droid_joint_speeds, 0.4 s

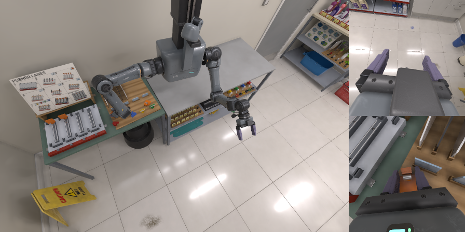R joints -50 114 -24 119 -60 -24 85, 40 -623 883, -50 -50 -71, -71 70 0, 42. L joints 33 2 -9 105 21 -87 -11, 674 219 1147, 78 0 -62, 0 -100 0, 94. Torso joints 456. Base. Camera 867 -402 2075, -45 20 -87, 34 94 4

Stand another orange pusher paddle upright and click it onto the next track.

[0.00, 0.00, 0.00, 0.00, 0.00, 0.00, 0.00, 1.00, 0.00, 0.00, 0.00, 0.00, 0.00, 0.00, 0.00, 0.00, 0.000, 0.000, 0.000, 0.000]
